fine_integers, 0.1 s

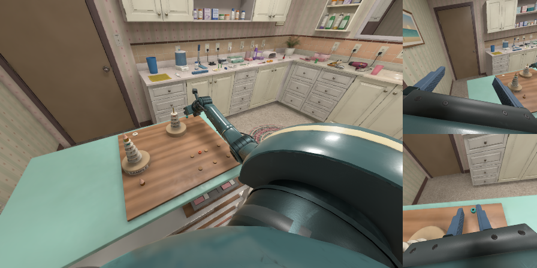R 679 -494 932, 79 -9 -61, -11 -99 0, 28. L 338 367 1315, 93 -35 -7, -35 -86 -38, 110. Base. Head -43 40. Camera 92 -58 1362, 56 -52 -64, -68 -73 0
67941,-49436,93210,27713,-1446,13651,2819,33803,36729,131506,-21256,8374,-21296,11000,0,0,0,-7522,6981

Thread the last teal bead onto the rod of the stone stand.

68691,-49793,92608,27568,-1482,13783,2819,33763,36720,131501,-21255,8374,-21301,11000,-8,-11,-1,-7518,6981
